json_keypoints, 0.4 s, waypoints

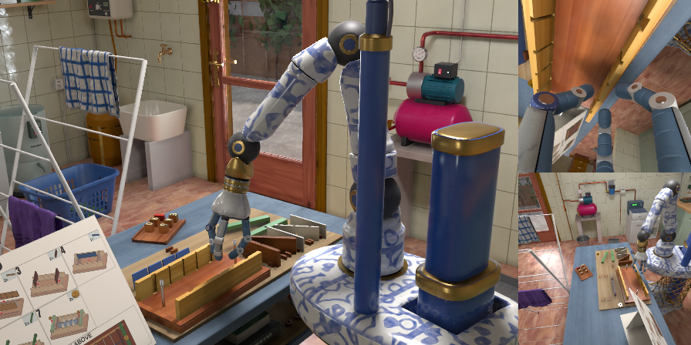R 287 263 131, 1 29 -96, -99 -12 -4, 32, tips 0 -24 147, 21 12 147, -21 12 146. Base. Camera -812 1000 785, 75 -58 -33, -62 -78 -2
{"arm": {"points": [286.4, 228.2, 245.7, 312.9, 265.7, 131.9, 261.3, 259.5, 129.7], "thumb": [0.0, -23.9, 147.0], "index": [20.9, 12.0, 146.6], "middle": [-20.7, 12.1, 146.5]}, "base": [0.0, 0.0, 0.000]}

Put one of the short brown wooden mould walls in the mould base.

{"arm": {"points": [347.9, 132.1, 249.0, 373.6, 141.6, 129.3, 324.7, 158.8, 131.4], "thumb": [0.0, -24.0, 147.0], "index": [21.1, 12.0, 146.5], "middle": [-20.9, 12.1, 146.5]}}
